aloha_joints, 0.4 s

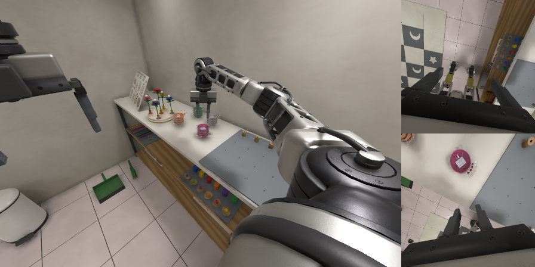R joints 82 60 -65 65 -101 105 50, 496 -472 214, 0 1 -100, -73 -68 -1, 34. L joints 125 9 -95 80 124 -96 71, 403 -14 371, 0 0 -100, 0 -100 0, 110. Torso joints 414. Base. Head -45 35. Camera 102 -62 505, 58 -58 -57, -71 -71 0
[2.177, 0.161, -1.664, 1.395, 2.159, -1.683, 1.241, 1.00, 1.428, 1.040, -1.128, 1.135, -1.764, 1.826, 0.877, 0.31, 0.414, 0.000, 0.000, 0.000, -0.785, 0.609]

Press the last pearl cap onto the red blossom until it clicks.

[2.175, 0.160, -1.665, 1.392, 2.158, -1.684, 1.239, 1.00, 1.429, 1.036, -1.128, 1.129, -1.765, 1.826, 0.875, 0.31, 0.414, -0.106, 0.000, -0.003, -0.785, 0.609]
